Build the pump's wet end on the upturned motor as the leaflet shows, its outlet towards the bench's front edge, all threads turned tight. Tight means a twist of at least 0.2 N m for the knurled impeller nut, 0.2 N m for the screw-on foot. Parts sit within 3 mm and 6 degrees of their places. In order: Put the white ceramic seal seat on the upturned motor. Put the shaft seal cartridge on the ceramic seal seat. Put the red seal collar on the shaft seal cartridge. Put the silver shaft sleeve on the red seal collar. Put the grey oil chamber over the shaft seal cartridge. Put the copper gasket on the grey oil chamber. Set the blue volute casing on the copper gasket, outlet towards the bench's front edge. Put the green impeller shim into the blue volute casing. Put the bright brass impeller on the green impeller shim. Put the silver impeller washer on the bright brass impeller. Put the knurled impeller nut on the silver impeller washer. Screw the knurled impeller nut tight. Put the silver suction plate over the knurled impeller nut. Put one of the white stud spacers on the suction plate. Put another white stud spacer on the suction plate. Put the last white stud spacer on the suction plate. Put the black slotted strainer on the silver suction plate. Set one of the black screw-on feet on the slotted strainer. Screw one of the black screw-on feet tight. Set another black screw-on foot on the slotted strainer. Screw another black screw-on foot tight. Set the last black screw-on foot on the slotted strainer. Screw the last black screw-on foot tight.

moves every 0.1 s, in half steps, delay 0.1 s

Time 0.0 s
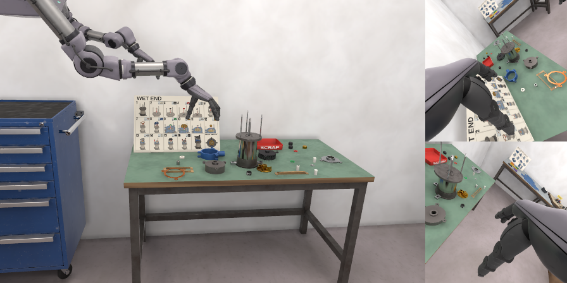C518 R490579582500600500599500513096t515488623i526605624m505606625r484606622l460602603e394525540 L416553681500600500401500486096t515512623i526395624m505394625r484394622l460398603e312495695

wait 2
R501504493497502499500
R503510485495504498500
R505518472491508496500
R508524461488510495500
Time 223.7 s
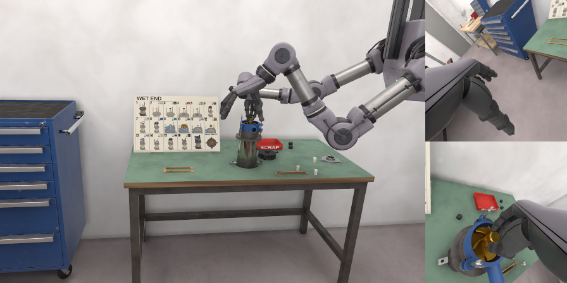C518 R551598668500600500554500584021t514528624i522565625m505564625r488543556l472540551e613556617 L524560508500600500598500479096t515512623i526395624m505394625r484394622l460398603e602570503

R502500499500402500500i500501500m500501500
R504502498500394500500t500499500i500502500m500502500
R502502499501392502500
R501500502501392502500m500502500r500499502l500499501
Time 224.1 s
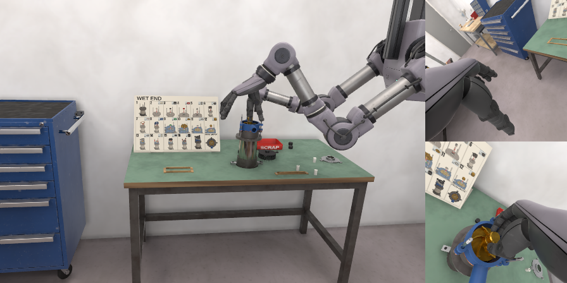C518 R551598668501600500486500599025t514527624i522566625m505566625r488543556l472540551e630574616 L524560508500600500598500479096t515512623i526395624m505394625r484394622l460398603e602570503

R503500501500392500500i500501500r500499505l500499504
R503500501498394501500t501499500m500501500r500498506
R500500500498394501500i500501500r500498506l500499505
R500498500498392501500r500499505l500499504
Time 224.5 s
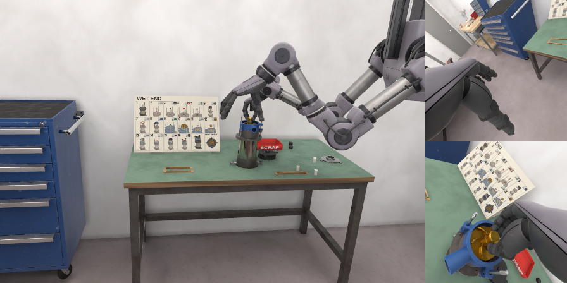C518 R551598668501600500427500569026t514526624i522567625m505568625r488541560l472539554e639580622 L524560508500600500598500479096t515512623i526395624m505394625r484394622l460398603e602570503

R500498500498392501500l500499504
R501500502498390501500r500500502l500499503
R501500502496392500500
R501500502496392500500r500500501
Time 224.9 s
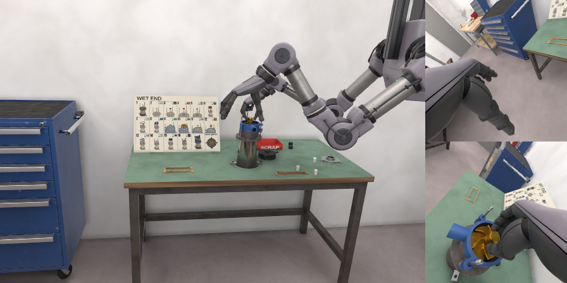C518 R552598668500600502400500499027t515526624i522568625m505568625r489540565l473538559e645577638 L524560508500600500598500479096t515512623i526395624m505394625r484394622l460398603e602570503

R500498504497394499500
R499498503497394499500
R499498503497396499500t500501500m500498500
R498498501497410499500t500504500i500496500m500495500
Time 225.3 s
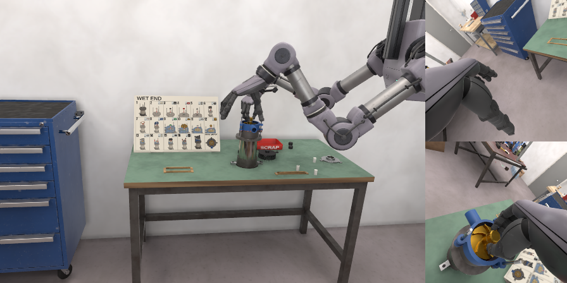C518 R552599668500600501435501424028t515526624i522568625m505568625r489540566l473538560e631560648 L524560508500600500598500479096t515512623i526395624m505394625r484394622l460398603e602570503

R500496500497432499500m500495500
R501498497499462498500t500504500i500501500m500494500
R503498501502492499500t500504500m500501500
R503500501502524499500t501506498i500496499m500496498
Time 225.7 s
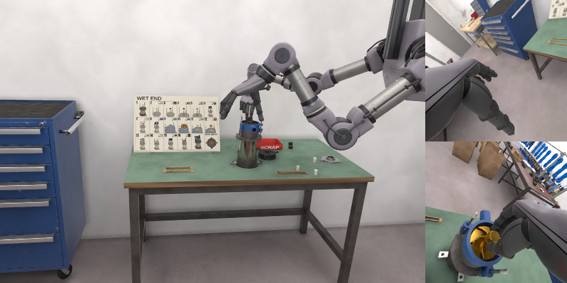C518 R551598668499600500469500405022t515529624i522567625m505564626r489540566l473538560e621549647 L523560508500600500598500479096t515512623i526395624m505394625r484394622l460398603e602570503

R503502501500548500500t502520493i499488497m500489494r500500497l500500498
R502502499500574500500t504530487i498482495m500481491
R502500499500594500500t505537482i498480493m500479489r500500497l500500497
R501500497498602501500t506539480i498478492m500478489r500500497
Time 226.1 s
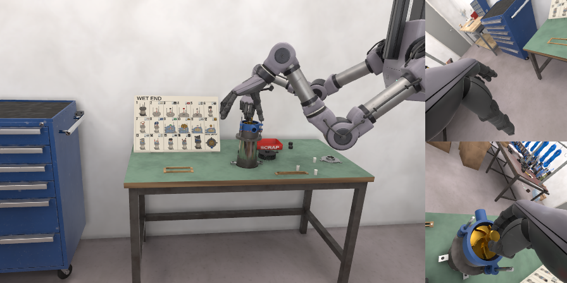C518 R552598668500600501443501418018t515532623i522566625m505563625r489540564l473538558e630560648 L523560508500600500598500479096t515512623i526395624m505394625r484394622l460398603e602570503

R501500497498604501500t506539479l500500498
R499500498498604501500t507539479r500500497l500500498
R499500498501604502500r500501497l500500498
R499500498501606502500
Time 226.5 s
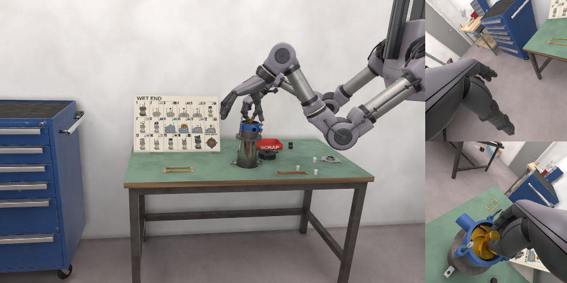C518 R552598668501600500403501476017t513532623i522565625m505563625r489540561l473538556e644574644 L524560508500600500598500479096t515512623i526395624m505394625r484394622l460398603e602570503

R497500499500606500500r500501497l500501498
R496500500500604500500
R496500500502604499500
R496500500502604499500r500501499l500501498
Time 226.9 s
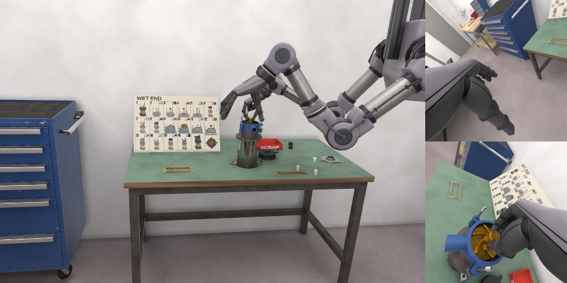C518 R552598668500600499412501548017t514532623i522564625m505563625r488541557l473538553e642580628 L524560508500600500598500479096t515512623i526395624m505394625r484394622l460398603e602570503

R496500500502602499500
R496498502503586501500
R496498502503566501500
R496498502501538502500
